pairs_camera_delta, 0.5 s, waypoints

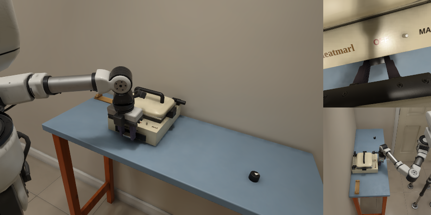R -124 98 716, -2 80 59, 91 26 -33, 35. Base. Camera 471, 8 -87 -48

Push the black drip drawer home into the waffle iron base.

position x=+0 y=-1 z=+2 rotation rx=+0.4 ry=+0.1 rz=-0.2 grip=+13 | base forward=+0 left=+0 turn_left=+0.0
